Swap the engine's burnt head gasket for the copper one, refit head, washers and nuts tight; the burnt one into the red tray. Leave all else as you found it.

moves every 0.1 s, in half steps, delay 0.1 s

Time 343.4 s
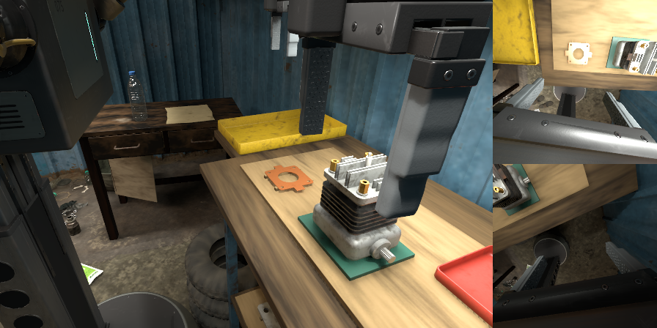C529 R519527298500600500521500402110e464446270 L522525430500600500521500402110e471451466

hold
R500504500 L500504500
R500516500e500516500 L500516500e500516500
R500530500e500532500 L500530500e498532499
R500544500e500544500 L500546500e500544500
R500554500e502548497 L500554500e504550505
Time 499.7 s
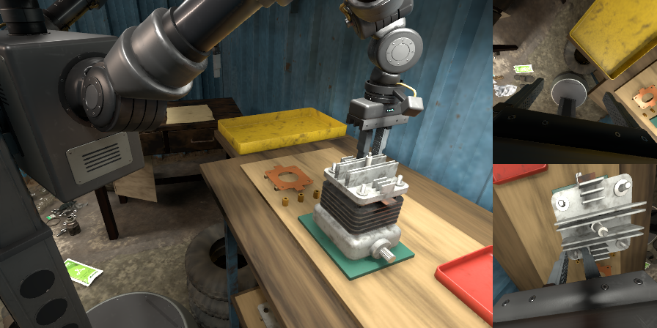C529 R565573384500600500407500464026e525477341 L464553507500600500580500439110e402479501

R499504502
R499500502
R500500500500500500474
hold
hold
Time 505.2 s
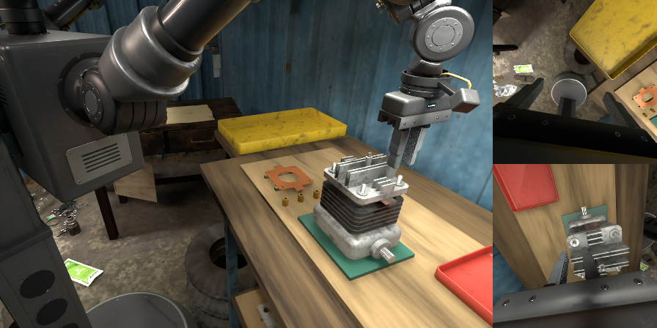C529 R572565366500600500407500464026e520475332 L464553507500600500580500439110e402479501

hold
hold
hold
R498512499
R498524499
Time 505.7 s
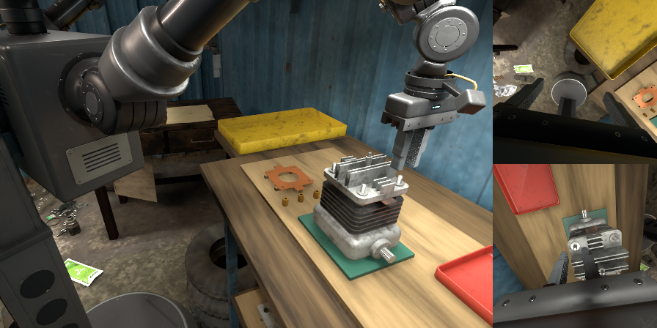C529 R572565364500600500407500464026e520475332 L464553507500600500580500439110e402479501

R500534500
R500536500
R500530500
R500520500
R497512501
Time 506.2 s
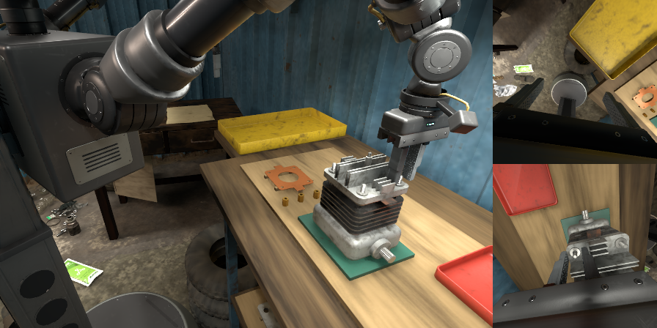C529 R572572364500600500407500464026e523479331 L464553507500600500579500439110e402479501

R497504501
hold
R500498500500500500475
hold
hold
R500500500
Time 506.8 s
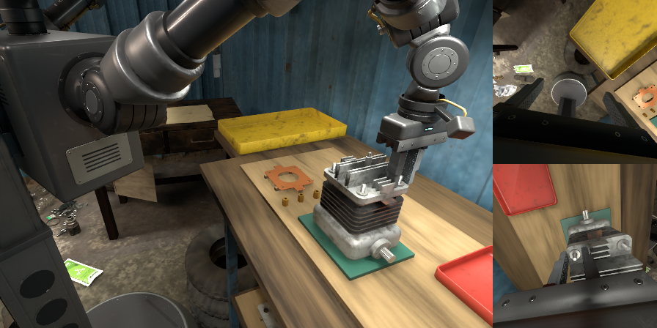C529 R572574364500600500407500464020e523480331 L464553507500600500580500439110e402479501

hold
hold
R500482500
R500464500e490486501
R499454502
R498456503
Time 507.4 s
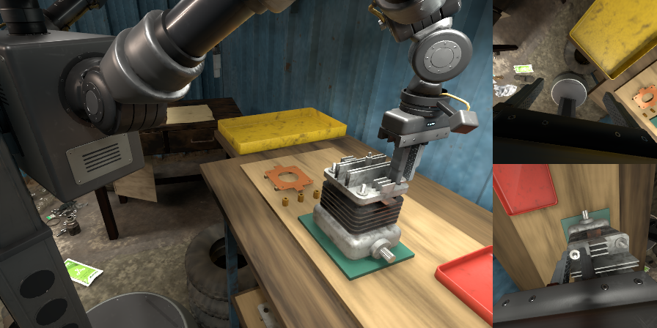C529 R572570364500600500407500464019e522478331 L464553507500600500580500439110e402479501

R493474522
R488490545
R482500574
R476500596
R472500608
